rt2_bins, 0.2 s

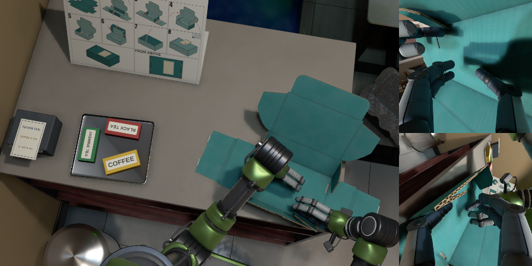R 401 -80 54, 13 89 -43, 15 41 90, 47, tips 0 -33 146, 12 32 147, -12 32 146. L 472 -28 34, -5 -61 -79, 25 76 -60, 38, tips 0 28 145, 12 -28 146, -12 -28 146. Base. Camera 134 137 1365, 28 9 -96, 33 -94 0

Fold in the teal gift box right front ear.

0 135 123 132 131 126 123 157 128 128 128 128 128 128 128 128 128 128 128 128 128 128 128 117 128 128 128 128 128 128 128 128 128 128 128 128
